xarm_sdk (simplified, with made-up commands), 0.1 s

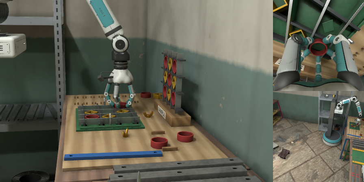R 583 -100 57, 1 0 -100, 45 89 0, 52, tips 0 -34 146, 32 -10 146, 20 27 146, -21 28 146, -33 -11 146. Base. Camera 400 -1490 414, 17 96 -21, 98 -17 1
arm.set_servo_cartesian([582.6, -100.5, 56.7, -180.0, 0.3, 153.1])
arm.set_gripper_position(279)
arm.move_thumb(0.0, -33.7, 146.2)
arm.move_index(31.7, -10.3, 145.9)
arm.move_middle(19.5, 27.2, 146.0)
arm.move_ring(-20.7, 27.8, 145.9)
arm.move_little(-33.1, -10.6, 146.0)
base.move(0.0, 0.0, 0.0)

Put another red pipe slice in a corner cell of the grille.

arm.set_servo_cartesian([582.2, -100.3, 55.5, -180.0, 0.4, 153.1])
arm.set_gripper_position(289)
arm.move_thumb(0.0, -34.3, 146.3)
arm.move_index(32.7, -10.3, 145.9)
arm.move_middle(20.4, 27.9, 146.1)
arm.move_ring(-21.7, 28.8, 145.9)
arm.move_little(-33.6, -10.6, 146.1)
base.move(0.0, -0.1, 0.0)
